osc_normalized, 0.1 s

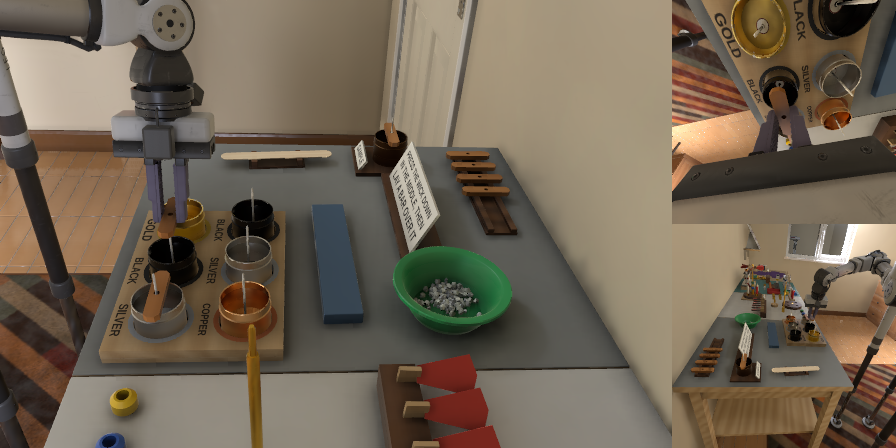R 489 -250 111, 0 -25 -97, 100 1 0, 17. Base. Camera 647 -869 529, 6 82 -57, 100 -5 5

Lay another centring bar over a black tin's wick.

[-0.003, -0.003, -0.022, 0.000, 0.000, 0.000, 1.00, 0.000, 0.000, 0.000]
